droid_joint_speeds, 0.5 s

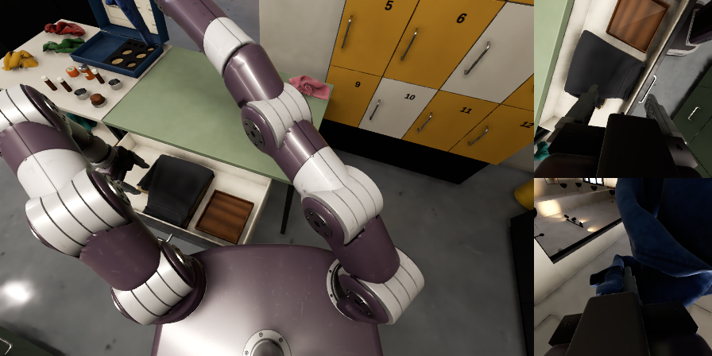R joints -40 50 7 21 -1 -8 166, 633 286 867, 72 60 35, -55 80 -25, 7. L joints 41 38 23 85 19 43 -151, 401 420 294, 5 -25 -97, -99 8 -7, 85. Torso joints 792. Base. Head 0 60. Camera 9 3 978, 50 0 -87, 0 -100 0

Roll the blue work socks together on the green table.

[0.00, 0.01, -0.01, 0.00, 0.00, 0.01, 0.00, 0.92, 0.00, 0.00, 0.00, 0.00, 0.00, 0.00, 0.00, 0.10, 0.000, 0.000, 0.000, 0.000, 0.00, 0.00]
